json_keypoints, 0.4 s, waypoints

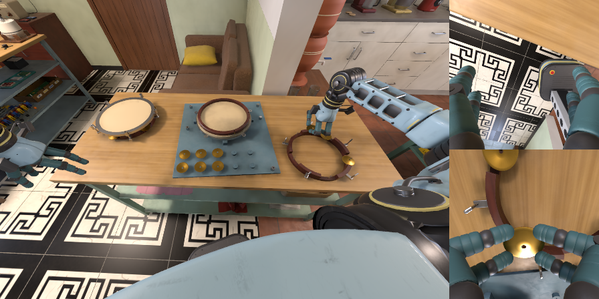R 424 -510 77, 0 1 -100, -92 38 1, 18, tips 19 -17 108, 19 17 108, -19 20 110, -19 -21 110. L 461 386 153, 0 0 -100, 0 -100 0, 112, tips 19 66 131, 19 -66 131, -19 -66 131, -19 66 131. Base. Head -18 54. Camera 122 -22 549, 55 -18 -82, -30 -95 0
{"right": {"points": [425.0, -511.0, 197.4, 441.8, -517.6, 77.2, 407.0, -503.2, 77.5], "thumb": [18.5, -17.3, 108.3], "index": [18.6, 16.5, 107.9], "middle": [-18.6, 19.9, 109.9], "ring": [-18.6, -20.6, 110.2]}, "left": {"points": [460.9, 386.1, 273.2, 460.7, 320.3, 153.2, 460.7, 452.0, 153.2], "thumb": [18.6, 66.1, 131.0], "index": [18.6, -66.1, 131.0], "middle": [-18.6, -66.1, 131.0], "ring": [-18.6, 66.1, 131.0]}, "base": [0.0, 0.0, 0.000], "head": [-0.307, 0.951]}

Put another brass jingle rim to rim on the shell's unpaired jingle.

{"right": {"points": [414.3, -613.5, 159.4, 420.6, -623.1, 39.4, 407.3, -604.3, 39.4], "thumb": [18.5, -14.7, 106.6], "index": [18.6, 13.4, 106.1], "middle": [-18.6, 12.7, 105.9], "ring": [-18.6, -13.2, 106.1]}, "left": {"points": [460.9, 386.0, 273.2, 460.8, 320.3, 153.1, 460.8, 452.0, 153.2]}, "base": [0.9, 0.4, 0.001]}
